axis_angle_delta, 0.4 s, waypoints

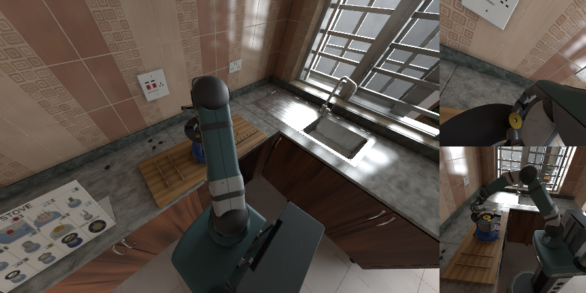R 598 -334 254, 2 9 -100, 77 -64 -4, 13, tips 9 27 109, 18 64 108, 7 45 62. Base. Head -48 50. Camera -8 116 852, 44 -48 -76, -74 -68 0

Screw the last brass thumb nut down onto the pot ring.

position: -0.2 -0.2 -0.3; rotation: 0.39 0.71 -0.59 0.6; gripper: 2.4; thumb: 0.8 -0.8 -0.1; index: -0.1 0.9 0.0; middle: 0.0 -0.1 0.6
